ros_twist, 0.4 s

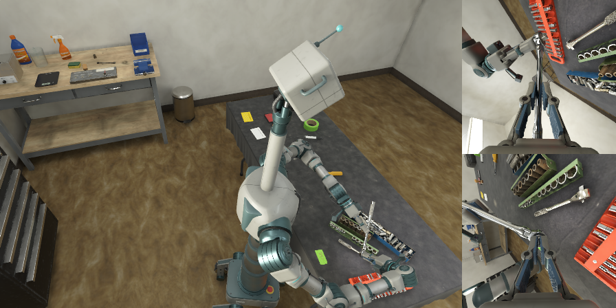R 512 -33 137, -33 66 -67, 42 -53 -73, 4. L 507 70 209, 62 -65 -44, 24 69 -68, 11. Base. Camera -98 -693 1427, -5 71 -71, 100 9 1

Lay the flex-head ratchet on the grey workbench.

right_twist: {linear: {x: 0.000, y: 0.001, z: 0.001}, angular: {x: -0.03, y: 0.07, z: -0.07}}
right_gripper: {position: 0.000}
left_twist: {linear: {x: 0.000, y: 0.000, z: 0.000}, angular: {x: 0.00, y: 0.00, z: 0.00}}
left_gripper: {position: 0.000}
cmd_vel: {linear: {x: 0.000, y: 0.000}, angular: {z: 0.000}}
